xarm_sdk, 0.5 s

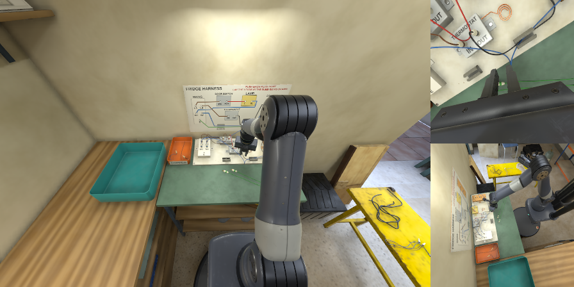R 568 -11 100, 13 -3 -99, -27 -96 0, 18. Base. Head 0 45. Camera 23 154 728, 71 0 -71, 0 -100 0
arm.set_servo_cartesian([568.1, -10.6, 99.7, -179.8, -7.9, -15.5])
arm.set_gripper_position(140)
base.move(0.0, 0.0, 0.0)
head.move(0.0, 45.0)

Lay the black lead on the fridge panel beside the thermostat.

arm.set_servo_cartesian([572.0, 1.5, 103.4, -179.9, -6.0, -46.3])
base.move(0.0, 0.1, 0.0)
head.move(-0.2, 45.0)
